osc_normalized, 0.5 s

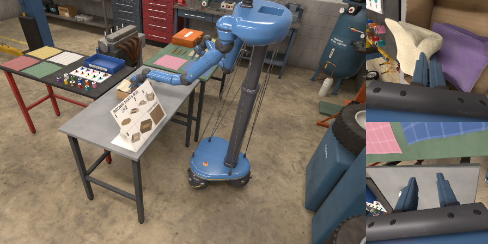R 459 -351 162, 42 6 -90, -91 2 -42, 37. L 770 230 80, 68 0 -73, -73 0 -68, 6. Base. Camera -237 1626 1093, 28 -73 -62, -91 -40 6

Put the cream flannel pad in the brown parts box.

[0.000, 0.000, 0.000, 0.000, 0.000, 0.000, 0.22, -0.217, 0.002, -0.148, -0.005, 0.325, -0.002, 0.88, 0.000, 0.000, 0.000]
